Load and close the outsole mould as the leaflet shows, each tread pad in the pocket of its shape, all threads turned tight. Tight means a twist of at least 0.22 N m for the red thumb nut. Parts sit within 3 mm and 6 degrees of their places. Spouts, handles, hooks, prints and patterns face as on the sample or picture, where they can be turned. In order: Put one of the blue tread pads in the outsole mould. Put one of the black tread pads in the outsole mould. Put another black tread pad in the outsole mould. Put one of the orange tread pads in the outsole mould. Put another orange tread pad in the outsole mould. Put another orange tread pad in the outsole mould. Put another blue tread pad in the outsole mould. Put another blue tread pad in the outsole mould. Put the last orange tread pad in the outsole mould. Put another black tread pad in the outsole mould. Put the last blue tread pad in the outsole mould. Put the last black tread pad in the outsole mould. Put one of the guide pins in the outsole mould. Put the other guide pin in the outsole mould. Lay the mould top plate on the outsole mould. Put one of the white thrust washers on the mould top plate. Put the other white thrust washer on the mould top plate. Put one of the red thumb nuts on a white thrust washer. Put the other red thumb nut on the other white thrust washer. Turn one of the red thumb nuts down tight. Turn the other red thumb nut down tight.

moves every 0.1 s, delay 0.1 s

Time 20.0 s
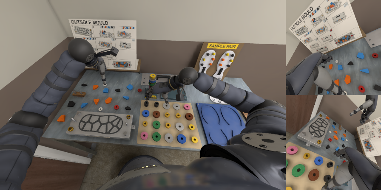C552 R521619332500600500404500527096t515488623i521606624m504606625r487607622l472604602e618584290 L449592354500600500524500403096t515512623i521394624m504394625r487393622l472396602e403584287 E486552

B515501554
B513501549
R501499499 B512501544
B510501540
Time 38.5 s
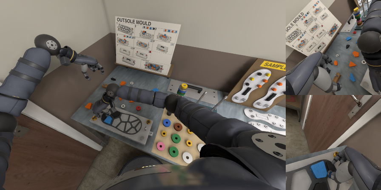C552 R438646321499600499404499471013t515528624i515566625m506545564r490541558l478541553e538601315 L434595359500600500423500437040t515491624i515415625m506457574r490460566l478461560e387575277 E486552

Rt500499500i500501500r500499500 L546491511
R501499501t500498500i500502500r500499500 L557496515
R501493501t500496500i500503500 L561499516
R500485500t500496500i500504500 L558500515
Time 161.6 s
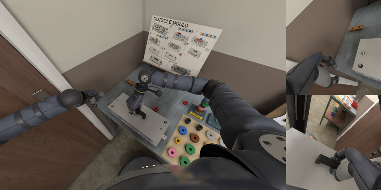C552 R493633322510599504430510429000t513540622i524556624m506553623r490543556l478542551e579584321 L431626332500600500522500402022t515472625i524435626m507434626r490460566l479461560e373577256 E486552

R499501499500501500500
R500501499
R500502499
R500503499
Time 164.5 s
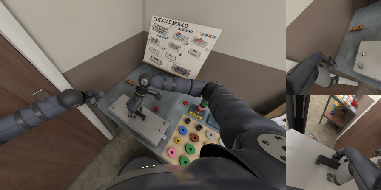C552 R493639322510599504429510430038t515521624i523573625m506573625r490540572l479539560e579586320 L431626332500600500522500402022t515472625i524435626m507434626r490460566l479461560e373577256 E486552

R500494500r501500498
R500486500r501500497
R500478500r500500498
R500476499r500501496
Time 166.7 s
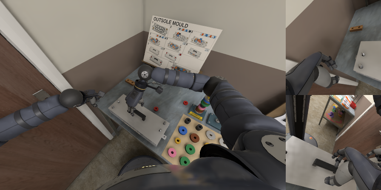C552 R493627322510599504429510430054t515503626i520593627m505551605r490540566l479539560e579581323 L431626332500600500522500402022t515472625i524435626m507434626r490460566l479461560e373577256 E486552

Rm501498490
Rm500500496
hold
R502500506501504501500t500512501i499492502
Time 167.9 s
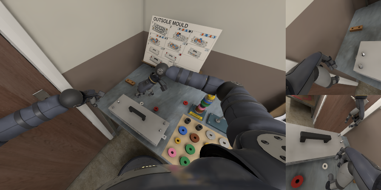C552 R505635353506600506401506486028t517517608i516577608m506544574r490540566l479539560e592582316 L431626332500600500522500402022t515472625i524435626m507434626r490460566l479461560e373577256 E486552

R520523550505531501500t500501499e504503496
R519522551505531501500t500505499i500497499m500500498r500500498l500500499
R519520551506531501500t500501500i500498500m500499500r499500500l500501500
R519517550506530500500t500504500i501495499m500500498r500500498l500501499
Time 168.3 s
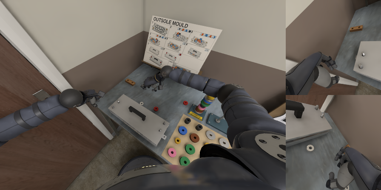C552 R514645375508599509405504532023t516521606i517573607m506544573r490540565l479539559e594584314 L431626332500600500522500402022t515472625i524435626m507434626r490460566l479461560e373577256 E486552

R519512551506530499500t500498501i500501501m500500501r500500501l500500501
R517509550505530499500
R516506547505529499500
R513506539505524498500t500499500
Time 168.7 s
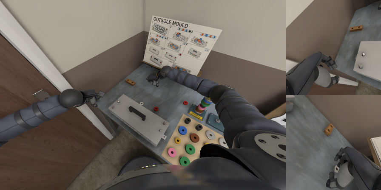C552 R523650396513599511429501570024t516520606i517573608m506544574r490540566l478539560e588587316 L431626332500600500522500402022t515472625i524435626m507434626r490460566l479461560e373577256 E486552

R509510527503516498500
R504510515502509499500
R501505505
hold
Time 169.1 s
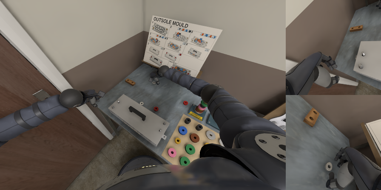C552 R527654406517598511445500583024t516520606i517574608m506544574r490540566l478539560e580589319 L431626332500600500522500402022t515472625i524435626m507434626r490460566l479461560e373577256 E486552

hold
hold
R499505500
R499510500
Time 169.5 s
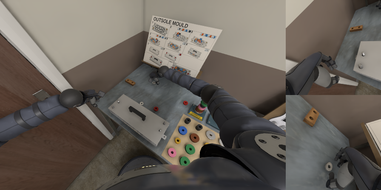C552 R526654406517598512445500583024t516520606i517574608m506544574r490540566l478539560e579589319 L431626332500600500522500402022t515472625i524435626m507434626r490460566l479461560e373577256 E486552

R500511499
R500509499
R500507500
R500505500
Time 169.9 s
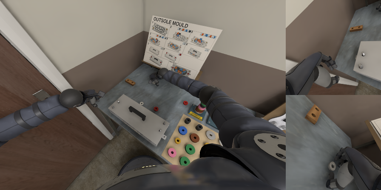C552 R526659406517598512445500583024t516520606i517574608m506544574r490540566l478539560e578591318 L431626332500600500522500402022t515472625i524435626m507434626r490460566l479461560e373577256 E486552

hold
hold
Rt500503500i500496500
Rt500504500i500495500
hold
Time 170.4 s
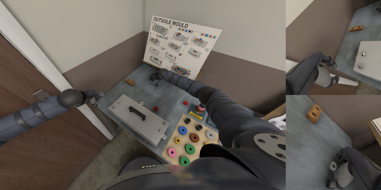C552 R526659406517598512445499583024t516520606i516573608m506544574r490540566l478539560e577592318 L431626332500600500522500402022t515472625i524435626m507434626r490460566l479461560e373577256 E486552

Rt501504500i501495500
Ri501495500
Ri501495500
Rt500502500i500495500
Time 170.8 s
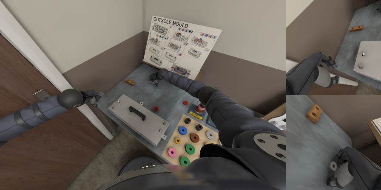C552 R526659406517598512445499583016t517525607i517567607m506544574r490540566l478539560e577592318 L431626332500600500522500402022t515472625i524435626m507434626r490460566l479461560e373577256 E486552

Rt500499500i499500500
Rt500501499i500498499m500500499r500500499l501500499
Rt500503499m500500497r500500497l501500497
Rt500504499i501496499
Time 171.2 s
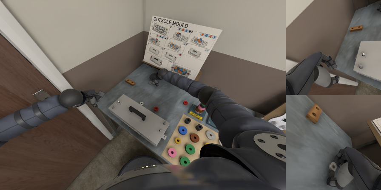C552 R526659406517598512445500583015t517525607i517565608m506544574r490540566l478539560e577592318 L431626332500600500522500402022t515472625i524435626m507434626r490460566l479461560e373577256 E486552

Rm500500497r500500497
Rt500503499i501496499m500500497r500500497l500500497
Ri500495499m500500497
Rm500500497r500500497
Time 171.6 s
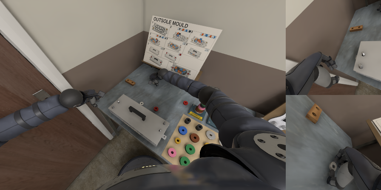C552 R526659406517598512445500583013t517527606i518565607m506544570r490540562l479539556e577592318 L431626332500600500522500402022t515472625i524435626m507434626r490460566l479461560e373577256 E486552

Rm500500497r500500497l500501498
Lt500504501i499494502m499504497
Ri501495498m500500497r500501498 Lt500516502i498481502m498516485
Rm500501498l500501499 Lt500530501i496469501m499523466
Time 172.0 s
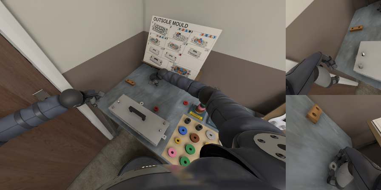C552 R526659406517598512445499583012t518527606i517565608m506544567r490540559l479540554e577592318 L431626332500600500522500402023t515472625i524433626m506435625r490460566l479461560e373577256 E486552

Lt500535498i493467497m501518460
Rr499501499l500501499 Lt500526496m501507468
Li495490497m501499481
Lm500499491
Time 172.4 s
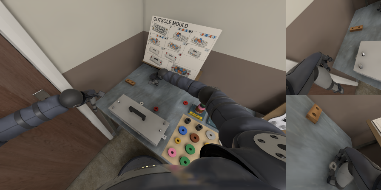C552 R526659406517598512445499583013t518527607i518565608m506545565r490541558l478541553e577592318 L431626332500600500522500402063t515507625i517399626m506458583r490460566l479461560e373577256 E486552

hold
hold
hold
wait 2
R500493500 L507497502500507501500t501492502i500508502
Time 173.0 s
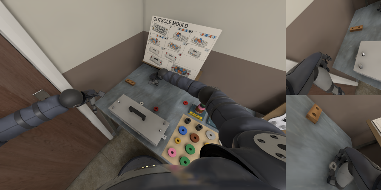C552 R526659406517598512445499583013t518527607i518565608m506545564r490542557l478541552e577592318 L431626332500600500522500402071t515512623i515395624m506457575r490460566l479461560e373577256 E486552

R500485499 L515494504500515501500t501485501i500516500e501494506
R500479492500495500500e516489500 L523494506500522502500t500484499i500516498e503492511
R500480481500488500500 L528497508500527502500t500488495i500512492
R500485469500481500500 L531499509500531503500t500490489i501513483
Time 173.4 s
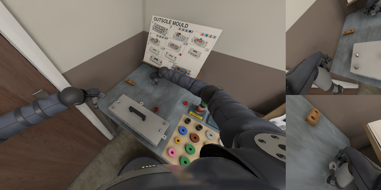C552 R526654405517598512443500582013t518528606i518565608m506545565r490542557l478541552e581589318 L437625334498600500503500400050t515499624i515410624m506457575r490460566l479461560e374575258 E486552

R500492459500474500500 L532499508500532503500t501489484i501511485
R500495453499470500500 L532499508501532502500t501490487i501509491
R500495450499468500500 L531500508502532502500i500503498
R500494449499467500500 L531500509502532502500t500497497i500502500
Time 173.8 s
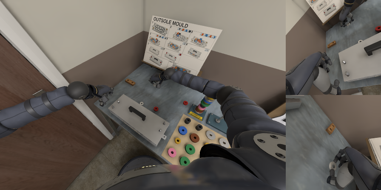C552 R526650389512598518418500557013t518528606i518565608m506545565r490542557l478541552e595586313 L450624337495600502457500410029t516485609i516424608m506457575r490460566l479461560e378574266 E486552

R500493448499467500500 L531500509502532502500t500498499
R500493449499467500500 L531500508502532502500t500496499i501503499m500500499r500499499l500500499
R500492449499468500500 L531500508502532501500t500498500i500501500m500500499l501500500e518494523
R500491449499468500500 L531500509503532501500m501500500e522497524
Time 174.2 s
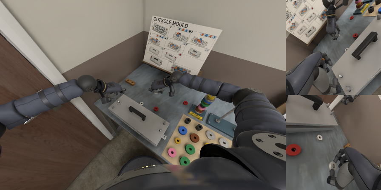C552 R526647367503598522401501512013t518528606i518565608m506545565r490542557l478541552e606582306 L463624341494600507421499439024t516481606i516426608m506457574r490460566l478461560e384573275 E486552

R500491449499467500500 L530502509503532501500i500499500m500500501
R499491450499467500500 L530504508503532500500i500499500r500500501
R499491450499467500500e507493496 L530508508503532500500
R500491450499467500500 L530513508503532500500
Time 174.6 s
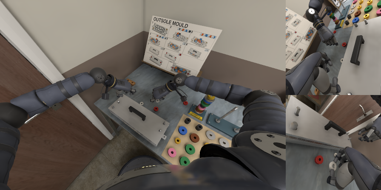C552 R525643346493598521406501466013t518528606i518565608m506545565r490542557l478541552e612579301 L477625345498599513402500482023t516480606i517427607m506457575r490459566l479461560e395573285 E486552

R500491451499467500500 L530517509503532500500
R499493450499467500500 L531524509504532500500
R499494450499468500500 L530531509504532499500
R499495452499468500500 L525541508503528499500
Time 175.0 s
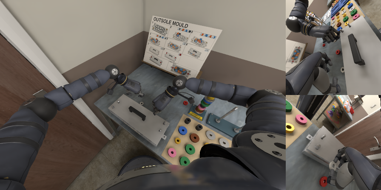C552 R525639327486598516429501430013t518528606i518565608m506545565r490542557l478541552e614578301 L489631349504599516403500523023t516480606i517426608m506457575r490459566l479461560e413579294 E486552

R499496454499469500500 L520546506502522499500
R499497459499473499500 L511541503501513500500
R499498466500478499500e491503508 L504530502501505500500
R499501475500484500500 L500516501
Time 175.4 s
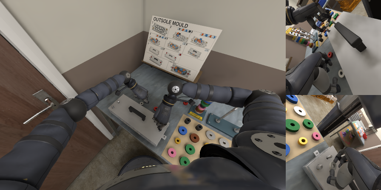C552 R524637304480598507471501404013t518528606i518565608m506545565r490542557l478541552e611580302 L500650351512598516419501559023t516480606i517426608m506457575r490459566l479461560e435586297 E486552

R499503484499489500500 L499505500501500500500
R500502492
R500501498
hold
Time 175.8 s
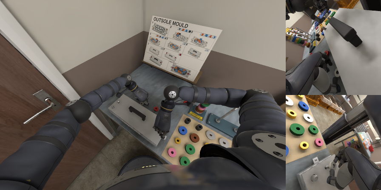C552 R524638296479598503488500401013t518528606i518565608m506545565r490542557l478541552e609581304 L500654352513598517420500560023t516480606i517426608m506457575r490459566l479461560e437588297 E486552

hold
Rt498502499i501494497r500501500
hold
L500500501
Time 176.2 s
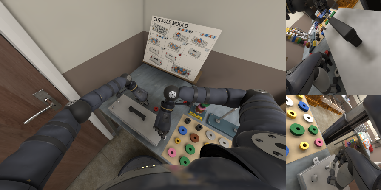C552 R524638296479598503488500401013t518528607i518565608m506545565r490542557l478541552e609581304 L500654352513598517420500559023t516480606i517426608m506457575r490459566l479461560e437588297 E486552

L500501502
hold
hold
hold
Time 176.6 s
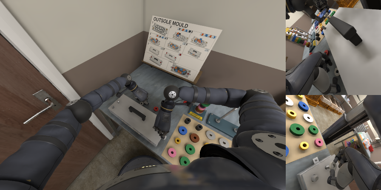C552 R524638296479598503488500401013t517528607i517565608m506545565r490542557l478541552e609581304 L500655352513598517420500559023t516480606i517426608m506457575r490459566l479461560e438587297 E486552

R499502500501500498500 L499505499
R499505500501500497500 L499510499
R499507500 L499511500
R500508500 L500509500
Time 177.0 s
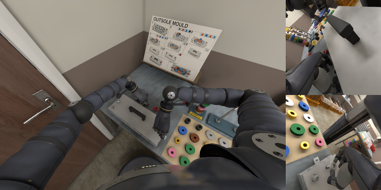C552 R524639296482598503488501401013t517528607i517565608m506545565r490542557l478541552e608581305 L499657352513598517420500559023t516480606i517426608m506457575r490459566l479461560e439588296 E486552

R500510500 L500506500
R500512499 L500504500
R500511499 L500502500
R499508500
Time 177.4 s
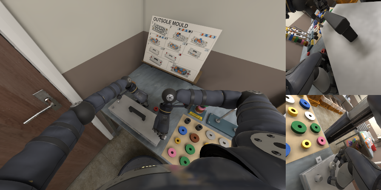C552 R524644296482598503488501401013t517527607i518565608m506545565r490542557l478541552e607583304 L499660352513598517420500559023t516480606i517426607m506457575r490459566l479461560e441589296 E486552

R499506500
R500504500
R500502500
hold
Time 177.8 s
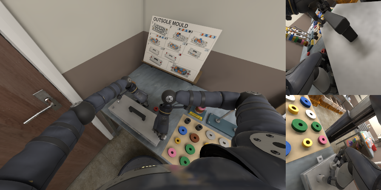C552 R524646297482598503488501401013t517527607i518565607m506545565r490542557l478541552e607584304 L500660352513598517420500559023t516480606i517426607m506457575r490459566l479461560e441589296 E486552

hold
Lt500495500i500504501
hold
Lt501495500i501504501
Li501505500
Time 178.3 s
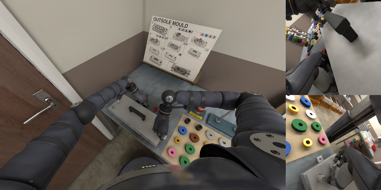C552 R524646297482598503488501401013t517527607i518565607m506545565r490542557l478541552e607584304 L500660352513598517420500559018t516476606i517429607m506457575r490459566l479461560e441589296 E486552

Li501505500
Lt500502500
Lt499504500i500504501
Li500504501
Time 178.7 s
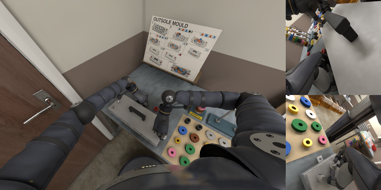C552 R524646297482598503488501401013t517527607i518565607m506545565r490542557l478541552e607584304 L500660352513598517420500559015t517475606i518433607m506457575r490459566l479461560e441589296 E486552

Li500504501
Li501505500
Li501505500
Rt501502499i501495498 Li500505500
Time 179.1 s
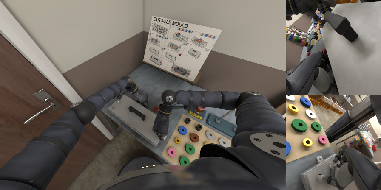C552 R524646297482598503488501401013t517527607i518565607m506545565r490542557l478541552e607584304 L500660352513598517420500559016t516478606i518438607m506457575r490459566l479461560e441589296 E486552

Li499500500
Lt500497499i500501499m500500499r500500499l500500499
R500501500 Lt500495499i500502499m500500497r500500497l500500497
hold
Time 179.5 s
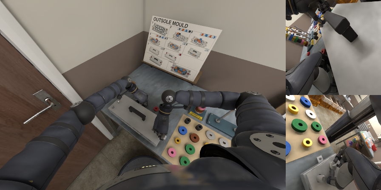C552 R524646297482598503488501401013t518527607i518565607m506545565r490542557l478541552e607584304 L500660352513598517420500559014t516477606i518439607m506457574r490460566l479461559e441589296 E486552

Li501504499m500500497r500500497
Lm500500497r500500497l501500497
Lt500498499m500500497
Lm500500497r500500497
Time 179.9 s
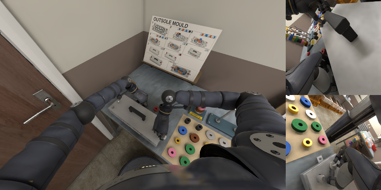C552 R524646297482598503488501401013t518527607i518565607m506545565r490542557l478541552e607584304 L500660352513598517420500559012t517475607i518439607m506457571r490460563l479461557e441589296 E486552

Lm500500497r500500497l500499498
Rt499501499i500497499 L500498500
R500501500500499500500t499500500i500499500 L500491500m500500497r500499498e493494503
R500500500t500498500i500501500 L499482500t500499499i500504498m500499498l500499499
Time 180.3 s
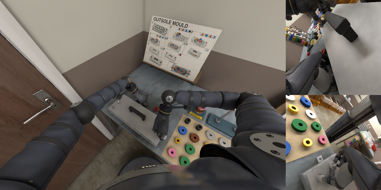C552 R524646296482598503488501401013t518527607i518565607m506545565r490542557l478541552e607584304 L500659352513598517420500559012t517475607i518438608m506456567r490460559l479460553e441589296 E486552

Rt500497500i500503500 L497473500t500500499i500503499m500499499r499498500l500499500
R500497500t500496500i500504500 L492466498m500500501r499499501
R500492499t499492500i499509500m500499502r500500502l500500502 L483460497m500500502l500500501
R500485500500501498500t499495500m500499505r500500503l500499504 L470462496r500500501l500501501
